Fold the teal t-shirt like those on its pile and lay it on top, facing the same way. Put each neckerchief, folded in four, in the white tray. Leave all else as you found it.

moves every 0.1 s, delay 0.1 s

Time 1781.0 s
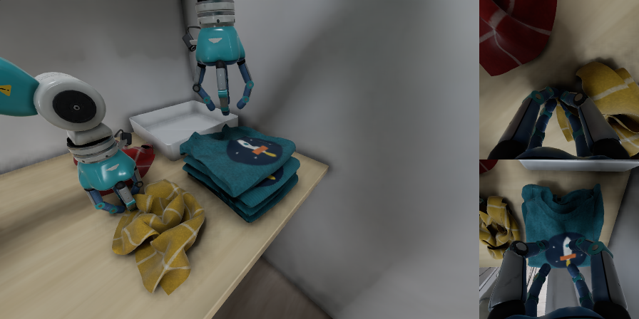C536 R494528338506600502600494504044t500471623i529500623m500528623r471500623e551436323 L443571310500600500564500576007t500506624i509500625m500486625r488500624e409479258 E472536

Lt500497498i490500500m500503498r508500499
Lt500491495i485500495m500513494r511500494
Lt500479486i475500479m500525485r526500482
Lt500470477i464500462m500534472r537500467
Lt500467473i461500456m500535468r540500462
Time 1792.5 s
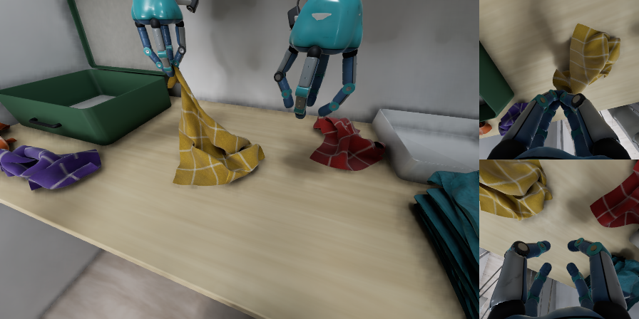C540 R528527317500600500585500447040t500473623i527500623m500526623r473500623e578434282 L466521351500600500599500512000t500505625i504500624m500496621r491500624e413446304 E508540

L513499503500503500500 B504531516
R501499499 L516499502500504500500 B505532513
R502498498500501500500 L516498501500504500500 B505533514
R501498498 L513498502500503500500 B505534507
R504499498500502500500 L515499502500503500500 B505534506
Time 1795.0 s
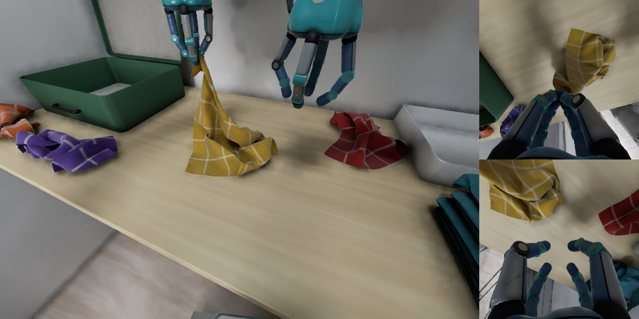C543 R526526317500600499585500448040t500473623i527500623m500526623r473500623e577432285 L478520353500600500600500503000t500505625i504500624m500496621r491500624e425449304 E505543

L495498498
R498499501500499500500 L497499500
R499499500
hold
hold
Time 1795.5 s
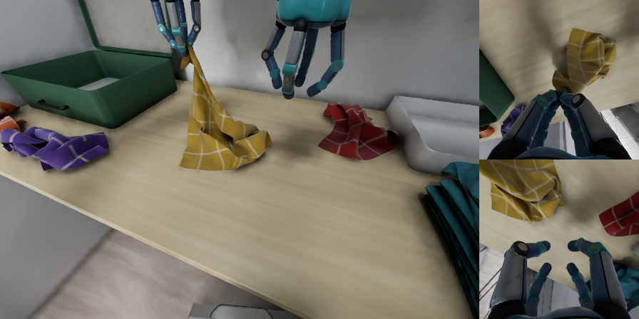C544 R523525319500600500587500451040t500473623i527500623m500526623r473500623e576432287 L474520352500600500600500505000t500505625i504500624m500496621r491500624e423449303 E504544

hold
hold
hold
hold
hold
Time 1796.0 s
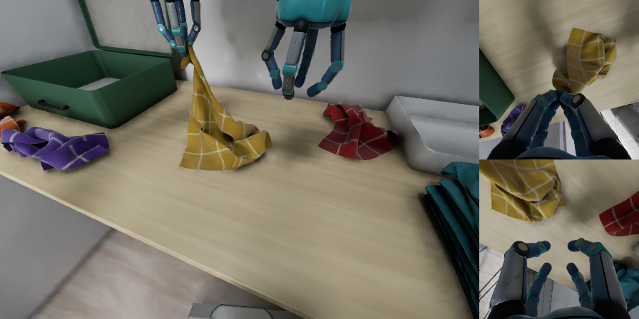C544 R523525319500600500587500451040t500473623i527500623m500526623r473500623e576432288 L474519353500600500600500505000t500505625i504500624m500496621r491500624e423449303 E504544

hold
hold
hold
hold
hold
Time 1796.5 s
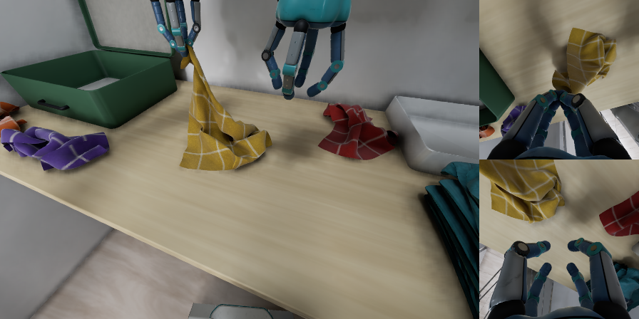C544 R523525319500600500587500451040t500473623i527500623m500526623r473500623e576432288 L474519352500600500600500505000t500505625i504500624m500496621r491500624e423449303 E504544

R500501499e503506501 L500498499
R500504499e506512502
R501508499e507518503 Le499504499
R500511499e507521503 L500497499e499505499
R500514499e507524503 Le499507499
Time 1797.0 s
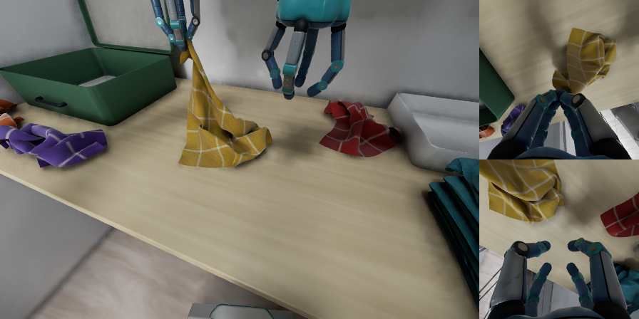C544 R523526319500600500587500451040t500473623i527500623m500526623r473500623e578434288 L474516352500600500600500505000t500505625i504500624m500496621r491500624e423446303 E504544

R500515499e506525503 Le499509499
R500517499e506527503 Le499510499
R500519499e506528503 Le499510499
R500518499e506528503 Le500509499
R500517499e506528503 Le500510499
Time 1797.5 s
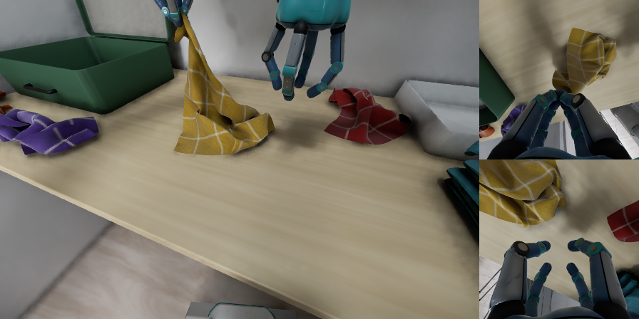C544 R523526318500600500587500451040t500473623i527500623m500526623r473500623e581438290 L474506352500600500600500505000t500505625i504500624m500496621r491500624e422441302 E504544

R500516499e505526503 L501498499e500510499
R500514499e505524502 Le500509499
R500510499e505521502 L500499499e500507499
R500507499e505518502 Le500506499
R500504499e503514502
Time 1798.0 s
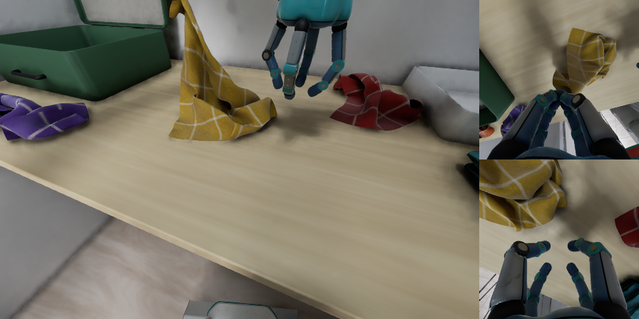C544 R523525318500600500587500451040t500473623i527500623m500526623r473500623e584443291 L474498352500600500600500505000t500505625i504500624m500496621r491500624e422437301 E504544

Re503508501
hold
hold
R498499499500503500500
R497499498500506500500
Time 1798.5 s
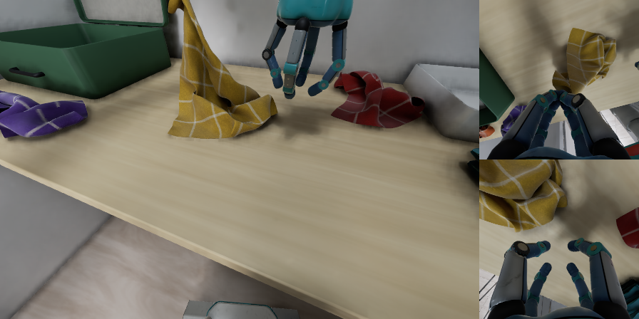C544 R523525318500600500587500450040t500473623i527500623m500526623r473500623e586445292 L474496352500600500600500505000t500505625i504500624m500495621r491500624e422437301 E504544

R495499496500509501500
R493499495500512501500
R491499495500514501500
R490499495500515501500
R490499495500516502500
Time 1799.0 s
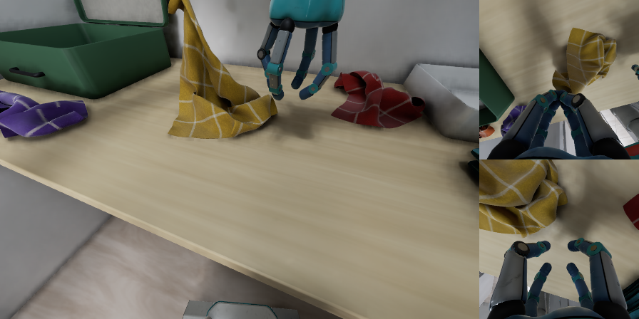C544 R519525316498600500574501433040t500473623i527500623m500526623r473500623e584445292 L474497352500600500600500505000t500505625i504500624m500495621r491500624e422437301 E504544

R490498495500516502500
R489498496500516501500
R488499496500516501500
R488499497500516501500
R488499497500516502500
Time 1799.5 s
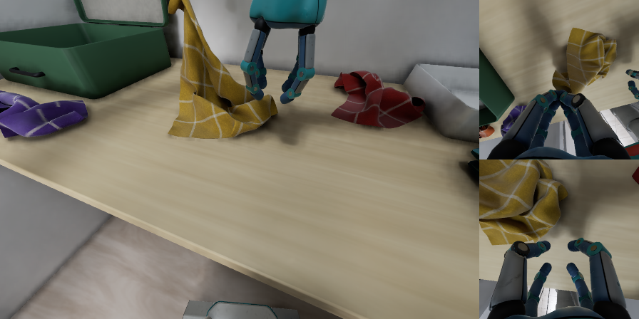C544 R513525315496600501550503413040t500473623i527500623m500526623r473500623e580444293 L474497352500600500600500505000t500505625i504500624m500495621r491500624e422437301 E504544

R488499497500516502500
R487499498500516501500
R487499498500516501500
R487498498500516502500
R487498498500516502500
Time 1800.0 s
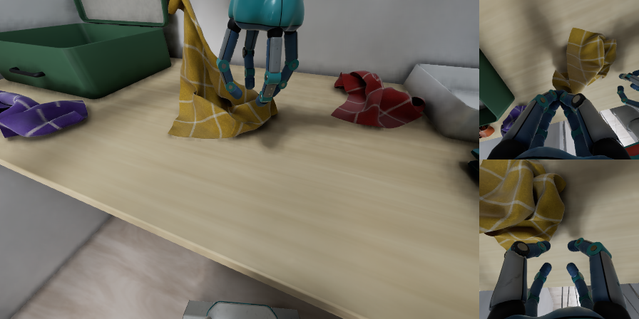C544 R506525314494600502521503402040t500473623i527500623m500526623r473500623e574444293 L474497352500600500600500505000t500505625i504500624m500495621r491500624e422437301 E504544

R486499499499515501500
R486499499499516501500
R486499500499516502500
R485499500499515502500
R484500500499515502500
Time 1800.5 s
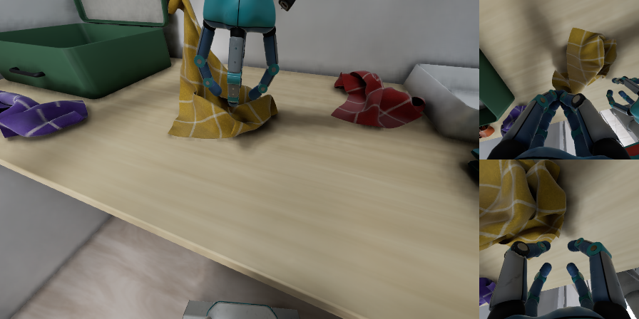C544 R498525314491600502491502400040t500473623i527500623m500526623r473500623e568444293 L474497352500600500600500505000t500505625i504500624m500495621r491500624e422437301 E504544

R483501500499516502500
R482501501498516502500
R481501502498516503500
R481502502498516503500
R481504502498515502500
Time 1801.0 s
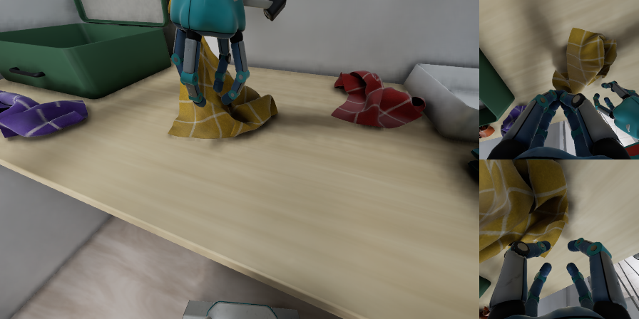C544 R488527315488599502461497408040t500473623i527500623m500526623r473500623e560446293 L474497352500600500600500505000t500505625i504500624m500495621r491500624e422437301 E504544

R481504502498515502500
R481505503499516502500
R482506504499516502500
R482506504498516502500
R483507504498515503500
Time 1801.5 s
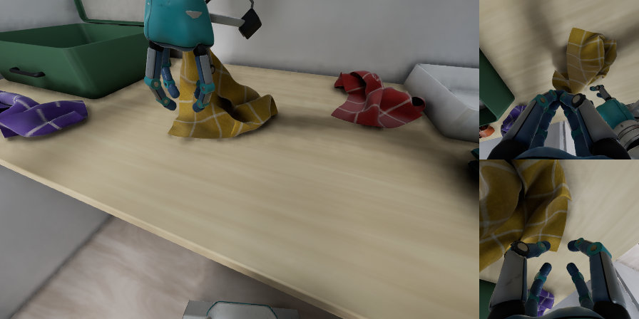C544 R478530317485599503436492424040t500473623i527500623m500526623r473500623e550450292 L474497352500600500600500505000t500505625i504500624m500495621r491500624e422437301 E504544

R485509504499511502500
R487511504500507501500
R490512504
R494511503500501500500e495518499
R498506501e498515501
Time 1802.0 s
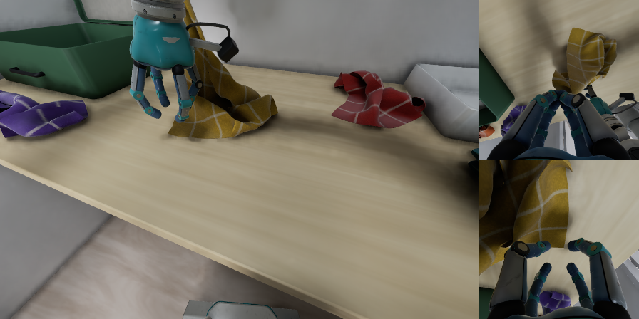C544 R471536320483599503425490434040t500473623i527500623m500526623r473500623e542457291 L474497352500600500600500505000t500505625i504500624m500495621r491500624e422437301 E504544

hold
hold
R500499499
hold
hold
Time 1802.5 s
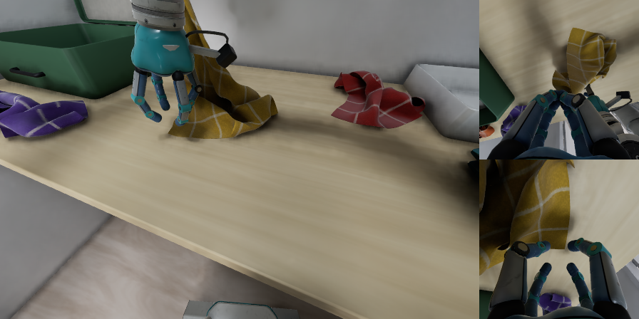C544 R470538320483599503425489435040t500473623i527500623m500526623r473500623e542460291 L474497352500600500600500505000t500505625i504500624m500495621r491500624e422437301 E504544

R500498500
hold
hold
hold
R500501500
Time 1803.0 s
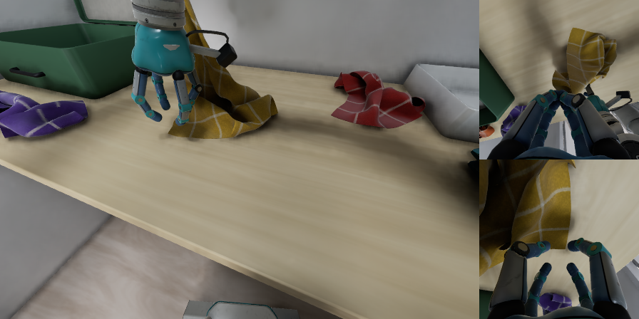C544 R471538320483599503425489435040t500473623i527500623m500526623r473500623e542460291 L474497352500600500600500505000t500505625i504500624m500495621r491500624e422437301 E504544

R499503500e501508500
R499505500e502511500
R499507499e499511500
R499508499e500510499
R499510499e499512499
